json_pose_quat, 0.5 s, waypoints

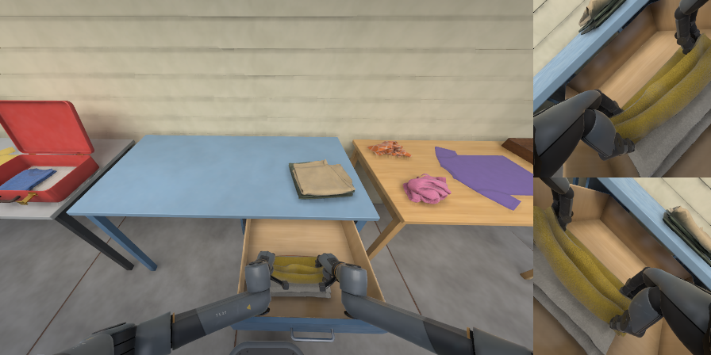R 399 -228 722, -9 -1 -100, 98 15 -9, 32, tips 17 23 125, 26 70 127, 6 72 126, -15 75 124. L 408 -8 720, -9 1 -100, -98 19 8, 34, tips 16 -22 125, 26 -71 127, 6 -73 126, -15 -73 123. Base. Head 0 43. Camera 133 0 1506, 73 0 -68, 0 -100 0
{"right": {"position": [0.399, -0.228, 0.722], "rotation": [0.032, -0.651, -0.757, 0.034], "gripper": 0.032, "thumb": [0.017, 0.023, 0.125], "index": [0.026, 0.070, 0.127], "middle": [0.006, 0.072, 0.126], "ring": [-0.015, 0.075, 0.124]}, "left": {"position": [0.408, -0.008, 0.720], "rotation": [0.031, 0.634, -0.772, -0.030], "gripper": 0.034, "thumb": [0.016, -0.022, 0.125], "index": [0.026, -0.071, 0.127], "middle": [0.006, -0.073, 0.126], "ring": [-0.015, -0.073, 0.123]}, "base": [0.000, 0.000, 0.000], "head": [0.000, 0.750]}

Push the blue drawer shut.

{"right": {"position": [0.393, -0.227, 0.726], "rotation": [0.035, -0.651, -0.757, 0.041], "gripper": 0.069, "thumb": [0.017, 0.004, 0.124], "index": [0.027, 0.090, 0.125], "middle": [0.006, 0.089, 0.125], "ring": [-0.016, 0.089, 0.121]}, "left": {"position": [0.403, -0.008, 0.724], "rotation": [0.034, 0.631, -0.774, -0.033], "gripper": 0.068, "thumb": [0.016, -0.004, 0.124], "index": [0.027, -0.089, 0.124], "middle": [0.006, -0.090, 0.124], "ring": [-0.016, -0.089, 0.122]}}
